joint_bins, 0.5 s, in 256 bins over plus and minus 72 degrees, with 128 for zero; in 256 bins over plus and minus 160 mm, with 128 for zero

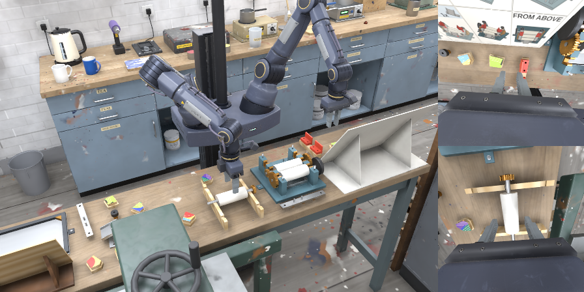R joints 19 45 32 94 -51 59 -52, 504 -189 101, 0 0 -100, 100 0 0, 59. L joints 10 16 -4 113 -25 49 2, 391 320 157, 0 0 -100, -1 -100 0, 24. Torso joints 585. Base. Camera 1437 -579 964, -77 29 -57, 38 92 -5

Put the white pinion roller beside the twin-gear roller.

127 138 121 129 120 117 133 137 128 128 128 128 128 128 128 57 128 128 128 128
